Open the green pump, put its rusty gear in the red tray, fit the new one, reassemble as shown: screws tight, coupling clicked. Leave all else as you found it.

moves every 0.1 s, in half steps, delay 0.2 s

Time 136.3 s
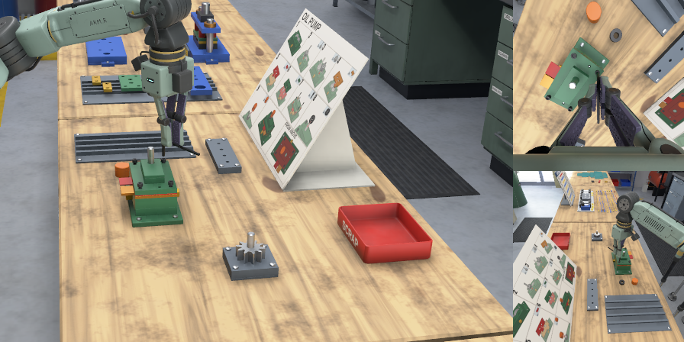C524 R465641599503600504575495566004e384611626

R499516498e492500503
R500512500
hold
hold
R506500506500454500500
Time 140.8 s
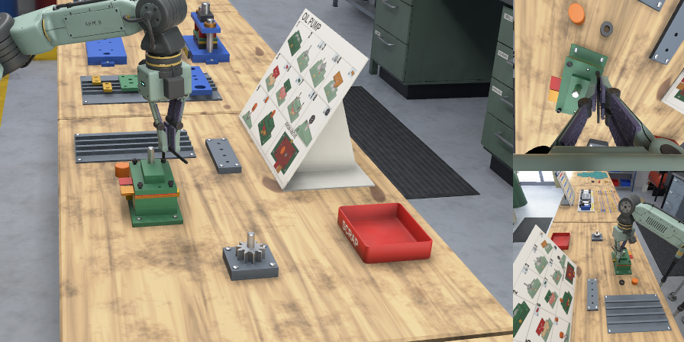C524 R465643598503600504583495556004e382609626

R509498513500394500500e501462483
R507498514502390499500e501464483
R504498517501390502500
R501498519501392502500e504492495
R497498517502392499500
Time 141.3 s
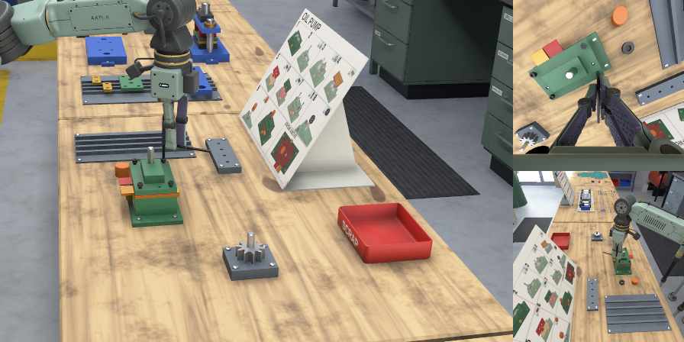C524 R467643601499600504513496599004e382602623

R494498516502392499500e497502502
R490500514501392502500e494500502
R489500512501392502500e490492499
R484500508501390502500e486500504
R484500506501392502500e483500504
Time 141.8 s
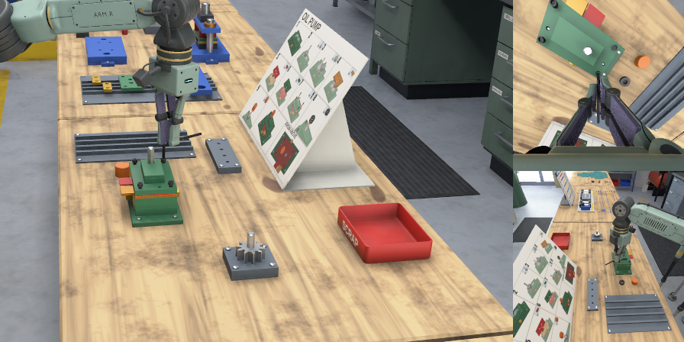C524 R466643605496600501422496562004e382601623

R482500502501392502500e483504507
R483500499500392500500e480502506
R484500494500390500500e480504506
R488498493498408501500
R499492498499486503500
